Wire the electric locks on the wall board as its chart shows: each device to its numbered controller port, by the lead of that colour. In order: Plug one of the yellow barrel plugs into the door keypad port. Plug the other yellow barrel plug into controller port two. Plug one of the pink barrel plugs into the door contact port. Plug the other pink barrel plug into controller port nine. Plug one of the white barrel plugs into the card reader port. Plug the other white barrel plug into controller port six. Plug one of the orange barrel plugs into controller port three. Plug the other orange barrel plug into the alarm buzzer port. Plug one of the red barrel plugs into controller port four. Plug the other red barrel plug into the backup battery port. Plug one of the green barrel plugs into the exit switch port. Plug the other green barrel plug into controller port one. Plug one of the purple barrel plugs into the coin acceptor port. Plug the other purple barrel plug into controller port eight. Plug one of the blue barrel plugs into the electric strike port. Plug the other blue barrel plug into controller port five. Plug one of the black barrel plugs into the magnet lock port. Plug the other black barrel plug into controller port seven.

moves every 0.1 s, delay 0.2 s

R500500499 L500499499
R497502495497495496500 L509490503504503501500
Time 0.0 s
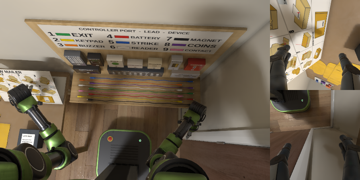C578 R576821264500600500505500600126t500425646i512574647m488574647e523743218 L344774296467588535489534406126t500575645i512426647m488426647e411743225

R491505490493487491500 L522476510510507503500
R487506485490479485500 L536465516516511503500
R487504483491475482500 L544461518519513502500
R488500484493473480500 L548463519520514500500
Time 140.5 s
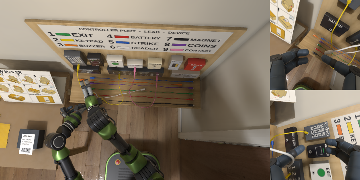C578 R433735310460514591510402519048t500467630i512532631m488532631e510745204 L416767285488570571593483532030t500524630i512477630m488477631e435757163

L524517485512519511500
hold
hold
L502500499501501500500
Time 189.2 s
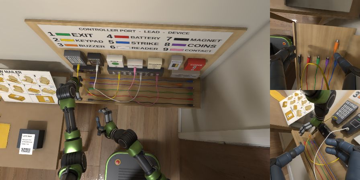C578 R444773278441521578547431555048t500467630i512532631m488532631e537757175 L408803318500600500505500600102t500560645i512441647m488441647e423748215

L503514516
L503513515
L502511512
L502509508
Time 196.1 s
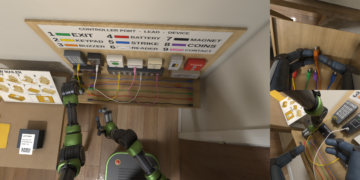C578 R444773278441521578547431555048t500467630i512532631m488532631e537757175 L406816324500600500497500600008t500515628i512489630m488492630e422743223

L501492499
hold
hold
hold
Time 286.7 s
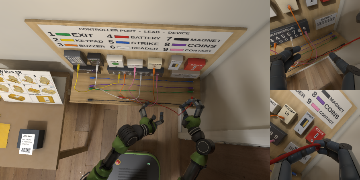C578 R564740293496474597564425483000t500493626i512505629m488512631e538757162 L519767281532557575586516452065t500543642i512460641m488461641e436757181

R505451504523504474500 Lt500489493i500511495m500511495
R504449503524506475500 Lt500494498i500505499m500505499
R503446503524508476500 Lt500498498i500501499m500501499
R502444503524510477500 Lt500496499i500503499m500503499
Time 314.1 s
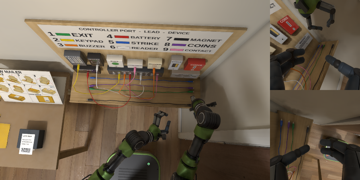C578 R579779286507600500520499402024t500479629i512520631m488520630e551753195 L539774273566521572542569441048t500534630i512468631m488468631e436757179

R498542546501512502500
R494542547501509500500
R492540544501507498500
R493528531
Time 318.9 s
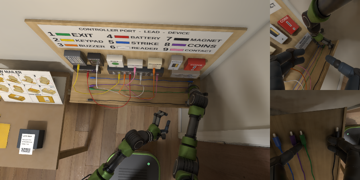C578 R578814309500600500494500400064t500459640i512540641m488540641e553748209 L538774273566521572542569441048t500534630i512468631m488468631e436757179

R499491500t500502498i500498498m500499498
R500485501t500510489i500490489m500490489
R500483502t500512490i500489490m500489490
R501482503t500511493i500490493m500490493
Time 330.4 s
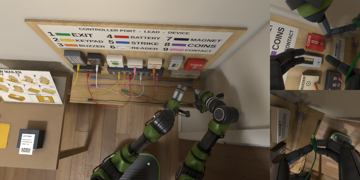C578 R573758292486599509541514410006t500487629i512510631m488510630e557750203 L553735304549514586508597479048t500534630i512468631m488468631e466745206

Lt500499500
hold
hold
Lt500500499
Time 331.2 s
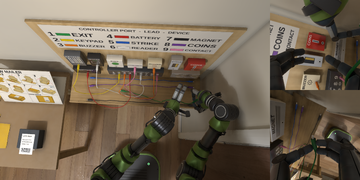C578 R572760292481598506542514410006t500487629i512510631m488510630e558749203 L553735304549514586508598480048t500533629i512468631m488468631e466745206

hold
Lt500500501
hold
hold
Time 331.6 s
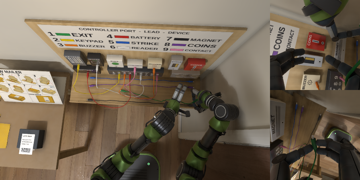C578 R572760292481598506542514410006t500487629i512510631m488510630e558749203 L553735304549514586508598480048t500533629i512468631m488468631e466745206

Rt500502499i500498499m500499500
Rt500499500i500499500m500499500
Rt500498500i500502500m500502500
Rt500497500i500503500m500503500
Rt500496500i500504500m500505500
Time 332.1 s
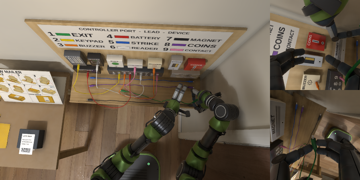C578 R572760292481598506542514410007t500486629i512511631m488510631e558749203 L553735305549514586508598480048t500533630i512468631m488468631e466745206

Rt500490500i500512500m500512500
Rt500492500
hold
Ri500503500
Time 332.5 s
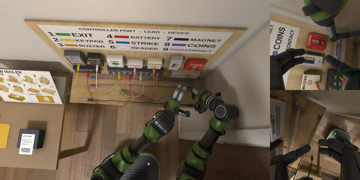C578 R572760292481598506542514410025t500477629i512520631m488520631e558749203 L553735305549514586508598480048t500533630i512468631m488468631e466745206

hold
R498500496505497497500
R498501490513491491500
R498502484520486485500
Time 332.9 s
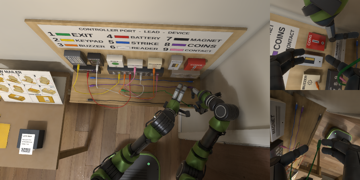C578 R572760292481598506542514410030t500476629i512523631m488523631e558749203 L553735305549514586508598480048t500533630i512468631m488468631e466745206

R499502481525485481500
R499503480526485479500
R499503480526486478500
R498504480525487476500
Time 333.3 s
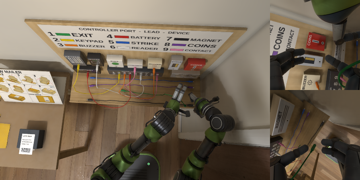C578 R572761288495596527558525422030t500476629i512523631m488523631e553754193 L553735304549514586508598480048t500533630i512468631m488468631e466745206

R497506481525488475500
R491509481522486475500
R483513481519482476500
R475517482516478477500
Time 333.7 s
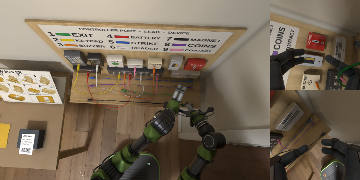C578 R572763282513583555576527441030t500476629i512523631m488523631e544757173 L553735304549514586508598480048t500533630i512468631m488468631e466745206

R469521483514475478500
R465524483514473479500
R464525483515472481500
R469520485513476485500
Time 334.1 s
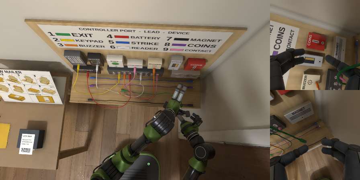C578 R563770276516564575595511470030t500476629i512523631m488523631e534756153 L553735304549514586508598480048t500533630i512468631m488468631e466745206

hold
R491504496504493496500
hold
hold
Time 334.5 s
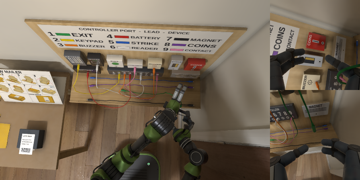C578 R555775273507554584600501491030t500476629i512523631m488523631e531755147 L553735304549514586508598480048t500533630i512468631m488468631e466745206

R499499499
hold
hold
hold
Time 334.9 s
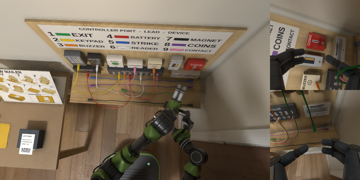C578 R555775273507553584600500492030t500476629i512523631m488523631e531755147 L553735305549514586508598480048t500533630i512468631m488468631e466745206

R499498505500500498500i500499500
R500497511501501496500t500501500m500499500
R500496515501501494500
R500496516502500494500
R500496516502500494500
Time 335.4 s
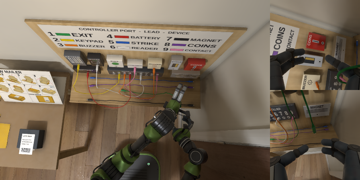C578 R555775274508553585600498492030t500476629i512523631m488523631e532755148 L553735304549514586508598480048t500533630i512468631m488468631e466745206

R500496515502500494500
R499497510
hold
R499498501
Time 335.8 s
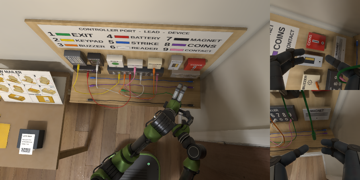C578 R555774280512550586599492491028t500477629i512522631m488522631e534756151 L553735305549514586508598480048t500533630i512468631m488468631e466745206

hold
hold
R498500506500500496500t500501499i500498499m500499499
R497500513499500493500t500504499i500497499m500497499
R497500517t500501500i500499500m500499500
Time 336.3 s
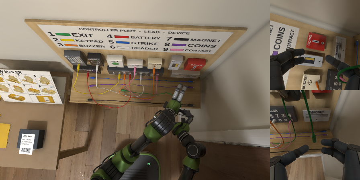C578 R556773281513550586599490491028t500477629i512522631m488522631e535756152 L553735304549514586508598480048t500533630i512468631m488468631e466745206

R499500516t500500501
R500500514
R500499511500500499500
R499498508
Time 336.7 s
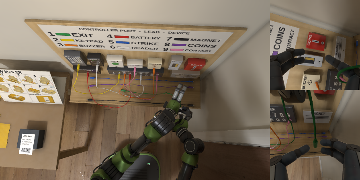C578 R555773286516550585598484491025t500478629i512520631m488521630e537757156 L553735305549514586508598479048t500533630i512468631m488468631e466745206

R499499503
hold
Rt500504500i500496500m500496500
Rt500505500i500495500m500495500
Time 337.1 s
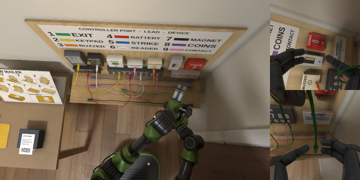C578 R555774290516550585598483491026t500478630i512521631m488521630e538757159 L553735304549514586508598480048t500533630i512468631m488468631e466745206

Rt500505500i500495500m500495500
Rt500505500i500495500m500495500
Rt500505500i500495500m500495500
Rt500505500i500495500m500495500
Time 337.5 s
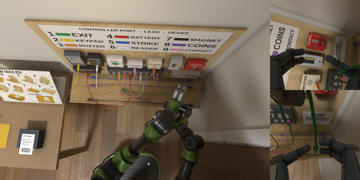C578 R555774290516550585598483491017t500482630i512516631m488516630e538757159 L553735304549514586508598480048t500533630i512468631m488468631e466745206

Rt500505500i500495500m500495500
Rt500501500i500495500m500499500
Rt500499500i500495500
Rt500504498i500498499m500497499
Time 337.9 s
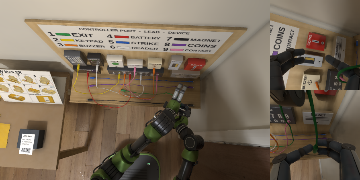C578 R555774290516550585598483491007t500488630i512511631m488512631e538757159 L553735304549514586508598480048t500533630i512468631m488468631e466745206

Rt500510493i500496496m500493496
Rt500513492i500494495m500491495
Rm500491495
Rt500508496i500495498m500490495
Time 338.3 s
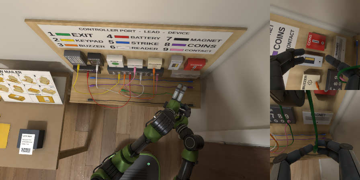C578 R555774290516550585598483491002t500490628i512507630m488511631e538757159 L553735304549514586508598480048t500533630i512468631m488468631e466745206

Ri500497499m500489494 Lt500500499
Rm500488494
Rm500488493
Rt500508496i500496498m500487493
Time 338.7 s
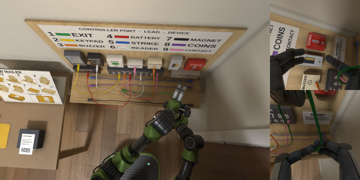C578 R555774290516550585598483491000t500492627i512505629m488512631e538757159 L553735304549514586508598480048t500533629i512468631m488468631e466745206

hold
Rm500486492
Rt500509495
Lt500509513i500491511m500492511
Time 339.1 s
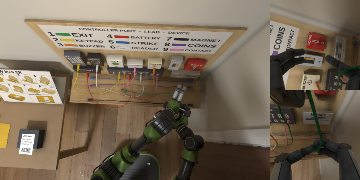C578 R555774290516550585598483491000t500492627i512504629m488512631e538757159 L553735304549514586508598480048t500533629i512468631m488468631e466745206

Ri500496498m500485491 Lt500519519i500487515m500487515
Lt500517517
Lt500508508i500492506m500492506
Rt500510494m500484490 Lt500500503i500496502
hold
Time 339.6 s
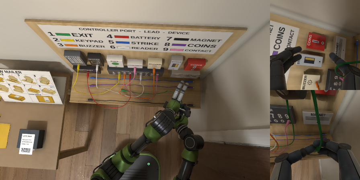C578 R555774290516550585598483491000t500492627i512504629m488512631e538757159 L553735304549514586508598480080t500552648i512455645m488455645e466745206

Lt500497500
Ri500496497m500483489 Lt500497499
Lt500497498
hold
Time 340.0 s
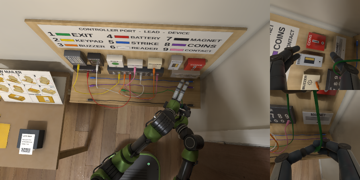C578 R555774290516550585598483491000t500493627i512504629m488512631e538757159 L553735304549514586508598480082t500550649i512452646m488452646e466745206

Lt500499497
hold
Lt500500498
hold
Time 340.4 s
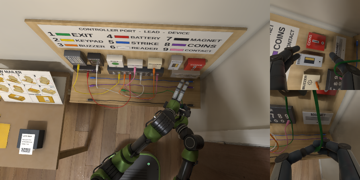C578 R555774290516550585598483491000t500493627i512504628m488512631e538757159 L553735304549514586508598480079t500548645i512452646m488452646e466745206

hold
Lt500501500
L494503498495499498500
Rt500510495i500497499m500483488 L486509497487495495500
L478515496480491492500
L473518496476489491500
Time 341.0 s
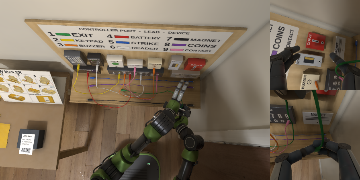C578 R555774290516550585598483491000t500493627i512504628m488512631e538757159 L551736304548518586511596475080t500549645i512452646m488452646e465745206

L471520496474489491500
L470520495473489492500
R501493500504498496500 L469522493474489491500
R504482501511494489500 L469523488476488488500
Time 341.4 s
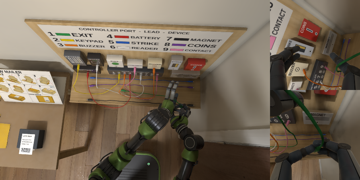C578 R555774290516550585598483491000t500493628i512504629m488512631e538757159 L542743303540538584525583451080t500549645i512452646m488452646e463745208

R507472501518490483500t500509495m500482487 L471525482480486484500
R509466501522488479500 L473525476484484481500
R510464502524489477500 L475524472487483479500
R510463503524490476500 L476524471488483478500
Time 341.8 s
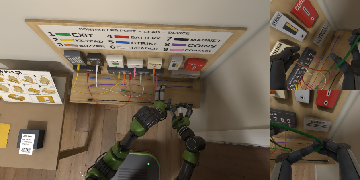C578 R558766291514532594595469496000t500493628i512504629m488512630e537757157 L532752298535552578546563438080t500549645i512452646m488452646e456749204

R510464503523491476500 L478523471489483478500
R510464503523491475500 L479523472488483478500
R510464503523492474500 L479523473488483478500
R510463504523493474500 L479523473487484479500
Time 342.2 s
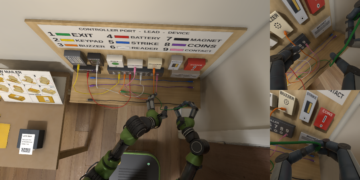C578 R561755292509506599585448496000t500493628i512504629m488512630e537757157 L526759289532554578569543442080t500549645i512452646m488452646e448754195

R509462504523494474500 L482518477489487482500t500491494i500509494m500509494
R508460504523496474500 L489510485493492489500t500487488i500512489m500512489
R507457503523499474500 Lt500485485i500514485m500514485
R507455503523502474500 L498501498t500488490i500512490m500512490
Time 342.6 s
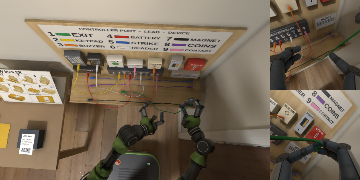C578 R564740294496475597564425483000t500493628i512504629m488512630e538757162 L519767281532557575586515452063t500541640i512461641m488460641e436757181

R506451504524504475500 Lt500489495i500511495m500511495
R504449504524506475500 Lt500500499i500499500m500499500
R502445503524508476500 Lt500495498i500503498m500504498
R501443503524510477500 Lt500499499i500502499m500502499
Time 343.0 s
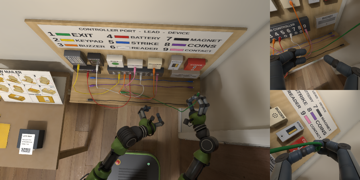C578 R566726295489454588543418463000t500493628i512504629m488512630e539758165 L519767280532558575587514453038t500528630i512473631m488473631e436757180

R501442502523511479500 L505500497500500499500t500496499i500504499m500504499
R502441502522511481500m500482486 L513501495500500498500t500497499i500503499m500503499
R501443501519510483500 L521503492500499497500t500498500i500503500m500503500
R501446501516508486500 L525503491500499497500i500501500m500501500
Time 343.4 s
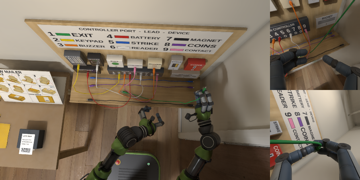C578 R567706296484435574516424437000t500493628i512504629m488512630e542758170 L520767280532558575587514453034t500526629i512475630m488475630e436757180

R500452500513505489500 L526504490500500497500t500499501i500501501m500501501
R500458499510503492500 L526503490500500496500t500499500i500501500m500501500
R499464498507502494500 L526504490500500496500t500501500i500500501m500500501
R499469498505501495500 L526503489500500496500t500500501i500501500m500501500
